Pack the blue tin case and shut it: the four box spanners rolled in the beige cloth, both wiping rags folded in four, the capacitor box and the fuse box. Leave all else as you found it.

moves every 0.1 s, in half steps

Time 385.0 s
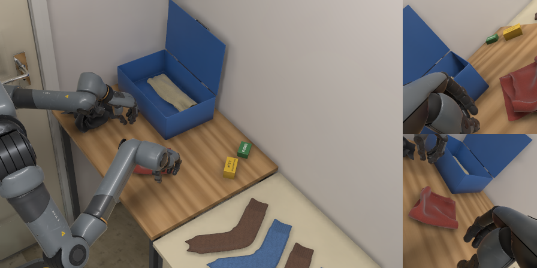C545 R489831531500600501539499592030t517524624i526570625m506571624r485570621e434799435 L456836595508600504409509460005t517464624i524443624m506443624r487443621e340800583

hold
R500500500
hold
hold
hold
L503502494498502502500
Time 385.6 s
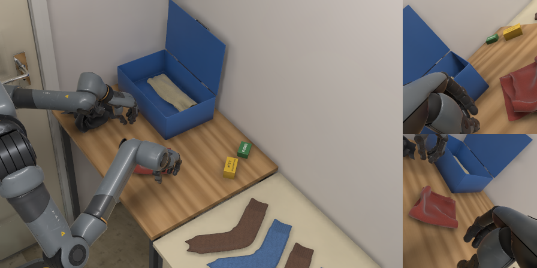C545 R489831531500600500539500592030t517524624i526570625m506571624r485570621e434799435 L456836595508600504409509460005t517464624i524443624m506443624r487443621e340800583

L513510472497514504500
L529520438499534504500e526506488
L540524412499548504500e537512474
L543518406498550502500e539512474
L532512424498540500500e532508481
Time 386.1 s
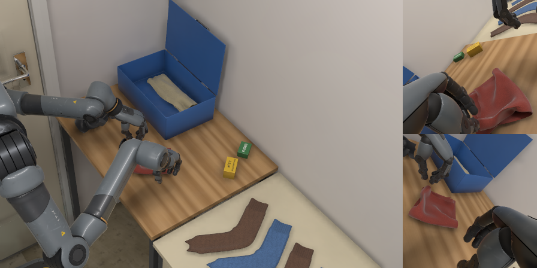C545 R490831531500600500539500592030t517524624i526570625m506571624r485570621e434799435 L465841576505600500400505494005t517464624i524443624m506443624r487443621e347802579

L516506458500522498500e516504489
L504500489
hold
hold
hold
